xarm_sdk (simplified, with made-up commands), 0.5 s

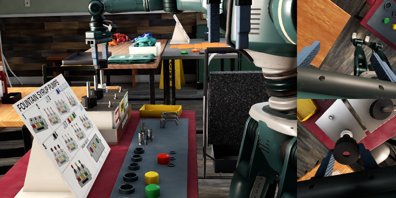R 397 -666 236, -1 1 -100, 73 68 0, 50. L 321 340 409, 0 0 -100, 0 -100 0, 110. Base. Camera 679 1116 499, -25 -94 -23, -96 26 -3
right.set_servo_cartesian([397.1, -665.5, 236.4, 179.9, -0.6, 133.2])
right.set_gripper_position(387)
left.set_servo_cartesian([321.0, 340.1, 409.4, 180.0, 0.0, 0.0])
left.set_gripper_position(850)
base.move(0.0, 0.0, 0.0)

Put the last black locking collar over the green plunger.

right.set_servo_cartesian([397.0, -664.6, 206.7, 179.8, -0.1, 132.7])
right.set_gripper_position(315)
left.set_servo_cartesian([321.1, 340.4, 409.6, 180.0, 0.0, 0.0])
base.move(-0.2, -0.2, 0.0)
